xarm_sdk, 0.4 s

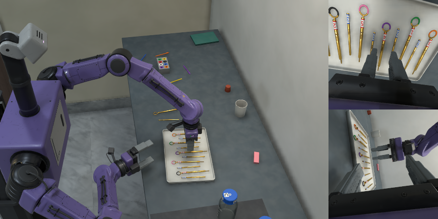R 450 76 99, 82 57 0, 0 0 100, 94. L 622 152 54, 1 0 -100, -6 100 0, 28. Camera 491 -1011 1364, 1 73 -69, 100 -2 0
right.set_servo_cartesian([450.5, 76.1, 99.2, 90.0, -0.2, 124.9])
right.set_gripper_position(847)
left.set_servo_cartesian([622.2, 152.0, 54.4, 179.8, 0.4, -176.6])
left.set_gripper_position(255)

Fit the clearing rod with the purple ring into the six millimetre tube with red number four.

right.set_servo_cartesian([450.0, 76.1, 99.5, 90.0, -0.2, 124.9])
left.set_servo_cartesian([563.2, 183.0, 128.8, 179.9, -0.2, -176.6])
left.set_gripper_position(847)
